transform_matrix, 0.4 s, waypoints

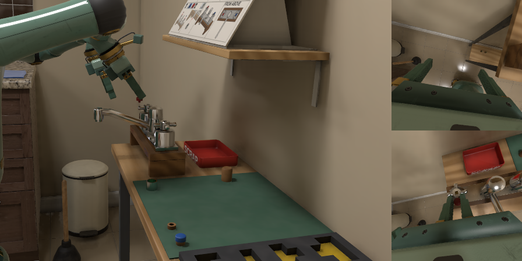R 528 52 159, 57 0 -82, 0 -100 0, 17. L 473 309 120, 34 0 -94, 0 -100 0, 110. Base. Camera 298 -1183 385, 30 92 -25, 95 -30 4
right matrix: 0.818 0.004 0.575 0.528 0.002 -1.000 0.003 0.052 0.575 -0.002 -0.818 0.159; gripper: 0.017
left matrix: 0.940 -0.004 0.342 0.473 -0.003 -1.000 -0.004 0.309 0.342 0.003 -0.940 0.120; gripper: 0.110
base: 0.000 0.000 0.000

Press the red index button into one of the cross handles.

right matrix: 0.820 0.003 0.572 0.553 0.002 -1.000 0.002 0.053 0.572 -0.001 -0.820 0.156; gripper: 0.000
left matrix: 0.940 -0.004 0.342 0.473 -0.003 -1.000 -0.004 0.308 0.342 0.002 -0.940 0.120
